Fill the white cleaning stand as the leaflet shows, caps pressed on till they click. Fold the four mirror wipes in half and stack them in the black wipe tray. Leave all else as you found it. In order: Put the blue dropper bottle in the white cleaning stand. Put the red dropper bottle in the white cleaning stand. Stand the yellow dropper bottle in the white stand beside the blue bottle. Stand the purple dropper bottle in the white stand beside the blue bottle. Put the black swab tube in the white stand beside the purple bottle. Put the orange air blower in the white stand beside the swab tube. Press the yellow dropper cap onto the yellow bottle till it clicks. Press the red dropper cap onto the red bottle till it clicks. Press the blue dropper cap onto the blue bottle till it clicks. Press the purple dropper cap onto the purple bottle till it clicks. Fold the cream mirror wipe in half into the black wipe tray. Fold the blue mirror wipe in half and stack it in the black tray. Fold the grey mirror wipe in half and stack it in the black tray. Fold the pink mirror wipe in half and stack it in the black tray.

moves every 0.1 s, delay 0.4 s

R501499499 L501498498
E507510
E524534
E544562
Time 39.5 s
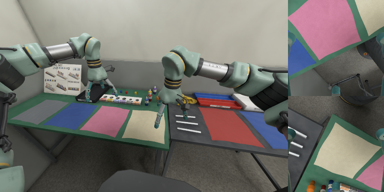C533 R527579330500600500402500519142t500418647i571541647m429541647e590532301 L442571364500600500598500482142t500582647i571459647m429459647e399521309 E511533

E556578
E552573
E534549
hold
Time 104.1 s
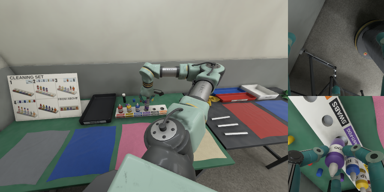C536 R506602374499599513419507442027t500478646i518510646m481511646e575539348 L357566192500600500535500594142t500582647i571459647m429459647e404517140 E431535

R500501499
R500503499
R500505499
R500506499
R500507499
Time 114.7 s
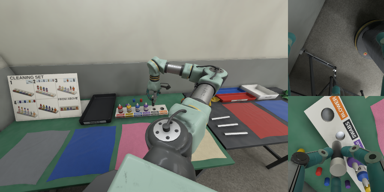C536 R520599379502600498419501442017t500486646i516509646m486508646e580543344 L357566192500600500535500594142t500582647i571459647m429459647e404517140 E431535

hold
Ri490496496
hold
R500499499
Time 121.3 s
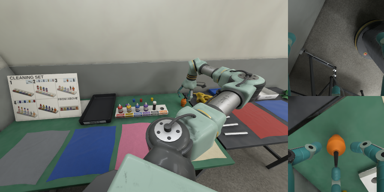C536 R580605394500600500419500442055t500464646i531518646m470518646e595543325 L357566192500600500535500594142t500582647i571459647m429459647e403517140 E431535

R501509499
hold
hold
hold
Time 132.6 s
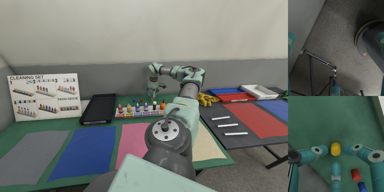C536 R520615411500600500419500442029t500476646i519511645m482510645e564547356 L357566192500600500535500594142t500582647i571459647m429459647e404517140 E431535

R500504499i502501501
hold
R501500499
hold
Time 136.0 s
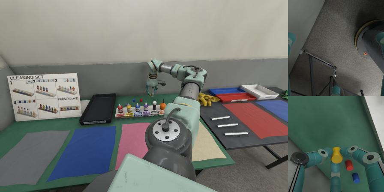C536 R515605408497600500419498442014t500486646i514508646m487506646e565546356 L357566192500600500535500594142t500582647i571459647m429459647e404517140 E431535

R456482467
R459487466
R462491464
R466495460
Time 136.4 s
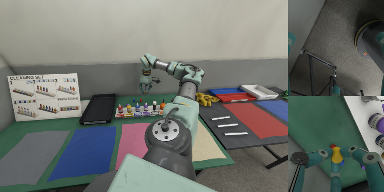C536 R501596399497600500419498442014t500486646i514508646m488507646e559546359 L357567192500600500535500594142t500582647i571459647m429459647e404517140 E431535

R469497457
R475498461
R480499468
R487503478
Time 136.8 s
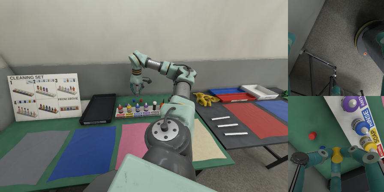C536 R487592387498600500419498442014t500486646i514508646m488507646e552548362 L357566192500600500535500594142t500582647i571459647m429459647e404517140 E431535

R492507486
R497507492
hold
Ri478484484m524491485
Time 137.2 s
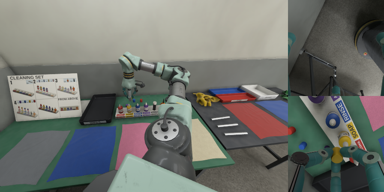C536 R478592374497600501419498442014t500486646i514508646m488507646e547550364 L357566192500600500535500594142t500582647i571459647m429459647e404517140 E431535

hold
hold
R501500500
hold
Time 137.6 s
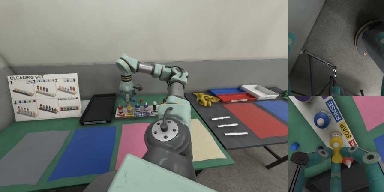C536 R476594371497600500419498442014t500486646i514508646m488507646e547550364 L357566192500600500535500594142t500582647i571459647m429459647e404517140 E431535

R501502500
R501503499i476486484
R501504499
R501505499
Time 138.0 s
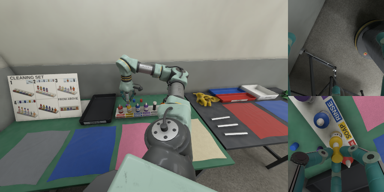C536 R477595372497600500419498442014t500486646i515507646m489507646e547550364 L357566192500600500535500594142t500582647i571459647m429459647e404517140 E431535

R500505499
R501505499
R501505499
R501505499
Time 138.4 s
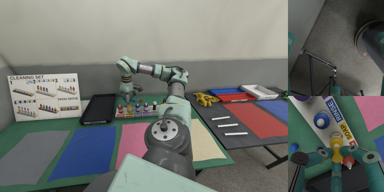C536 R477596372497600500419498442014t500486646i515507646m489507646e547550364 L357566192500600500535500594142t500582647i571459647m429459647e404517140 E431535

R501504499i475487484m522490486
R500503499
R501502499
R501502499
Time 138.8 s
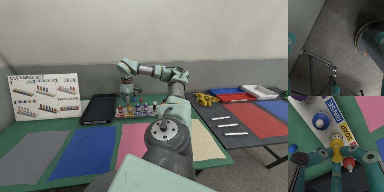C536 R477599372497600500419498442014t500486646i515507646m489507646e548550364 L357566192500600500535500594142t500582647i571459647m429459647e404517140 E431535

hold
hold
hold
R500499499t501519489i471484479m525488483
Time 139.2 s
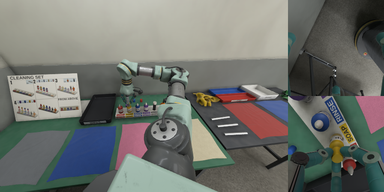C536 R477600372497600500419498442014t500486646i515508646m489507646e548550364 L357566192500600500535500594142t500582647i571459647m429459647e404517140 E431535

R500500499t501522487i468482475m529486479
R500501499t501523486i467482474m529486478
R501501499t501523486
R501502499t501522486
R501503499
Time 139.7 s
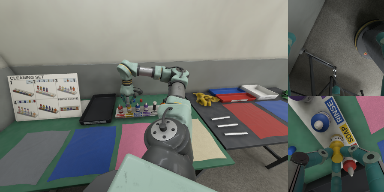C536 R477601372497600500419498442013t500486646i515508646m489507646e548550364 L357566192500600500535500594142t500582647i571459647m429459647e404517140 E431535

hold
R501504499
Rt501521487
R501505499
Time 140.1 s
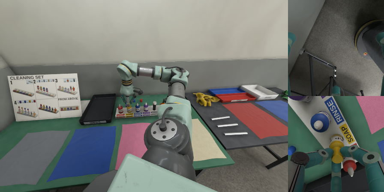C536 R476601372497600500419498442013t500487645i515508646m489507646e548550364 L357566192500600500535500594142t500582647i571459647m429459647e404517140 E431535

hold
hold
Rt501521487i468482474
Rt501521487
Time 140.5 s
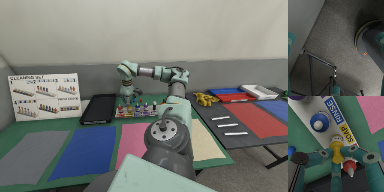C536 R476601372497600500419498442013t500487645i515508646m489507646e548550364 L357567192500600500535500594142t500582647i571459647m429459647e404517140 E431535

Rt501521487
Rt501521488
R501505499t501521488
R501506499t501521488
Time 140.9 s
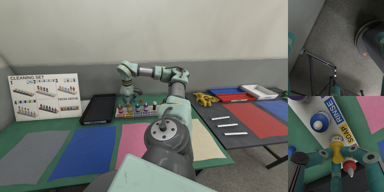C536 R476601372497600500419498442013t500487645i515508646m489507646e548550364 L357567192500600500535500594142t500582647i571459647m429459647e404517140 E431535

R501507499t501521488
Rt501521488m529486479
R501507499t501521487
R501508499t501521487
Rt501521487
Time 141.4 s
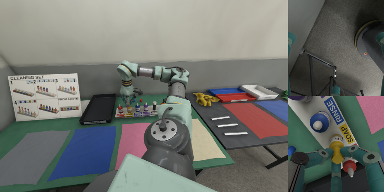C536 R476601372497600500419498442013t500487645i515508645m489507645e548550364 L357567192500600500535500594142t500582647i571459647m429459647e404517140 E431535

Rt500523486i469483477m529483476
hold
hold
R501505500
R501503500
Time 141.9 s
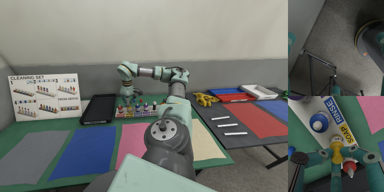C536 R476602372497600500419498442013t500487645i515508645m489507645e548550364 L357567192500600500535500594142t500582647i571459647m429459647e404517140 E431535

R501501499
R501499499
R501496499
R501495499
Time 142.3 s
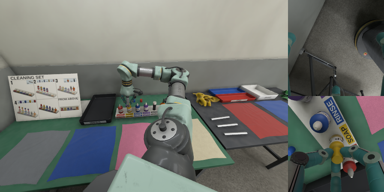C536 R476601372497600500419498442013t500487645i514508645m489506645e548550364 L357567192500600500535500594142t500582647i571459647m429459647e404517140 E431535

R500495499
hold
hold
hold
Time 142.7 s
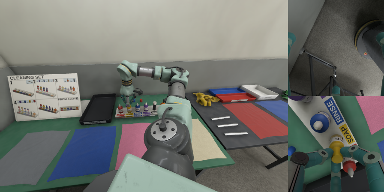C536 R477601372497600500419498442013t500487645i514508646m488506645e548550364 L357566192500600500535500594142t500582647i571459647m429459647e404517140 E431535

R501499499
R501500499
R501501499
R501501499
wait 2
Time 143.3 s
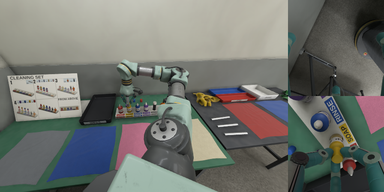C536 R476600372497600500419498442013t500487645i514508646m488506645e548550364 L357566192500600500535500594142t500582647i571459647m429459647e404517140 E431535

hold
Rt500512494i483490490m516492490
Rt500501500i499500500m501500500
Rt500499500i501501500m499500500
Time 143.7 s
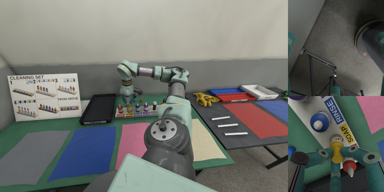C536 R477601372497600500419498442016t500486646i515509646m487507646e548550364 L357566192500600500535500594142t500582647i571459647m429459647e404517140 E431535

Rt500497500i502501500m498501500
Rt500497499i503501499m498501499
Rt500492500i506503500m493504500
Ri506503500m492505500
Rt500494501i504502501m494504501
hold
Rt500498501
hold
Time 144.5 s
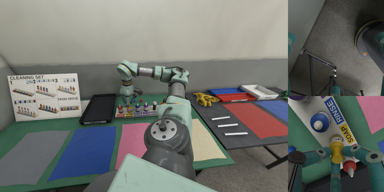C536 R477601372497600500419498442026t500479645i519511646m482509646e548550364 L357566192500600500535500594142t500582647i571459647m429459647e404517140 E431535

hold
R501490499500500499500t500498500i501501500m499501500
R501482499
R500478499500500498500m499501500
R502480502
R508487511
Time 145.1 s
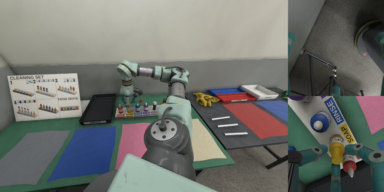C536 R477601372497600500419498442035t500475647i522513647m478512646e548550364 L357566192500600500535500594142t500582647i571459647m429459647e404517140 E431535

R516494522
R524498535
R528500543
R529501545e509500498
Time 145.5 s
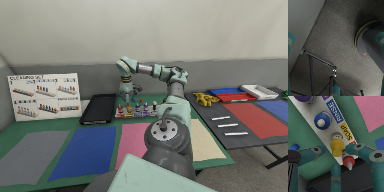C536 R477594372499600500419499442038t500473647i523514647m477513647e546550364 L357566192500600500535500594142t500582647i571459647m429459647e404517140 E431535

R527503543
R524509541
R522516539
R520525534
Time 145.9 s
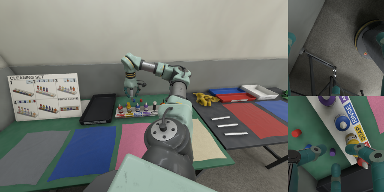C536 R485594385499600499419499442038t500473647i523514647m477513647e551548362 L357566192500600500535500594142t500582647i571459647m429459647e404517140 E431535

R517530529
R511531519
R506529511
R502523504
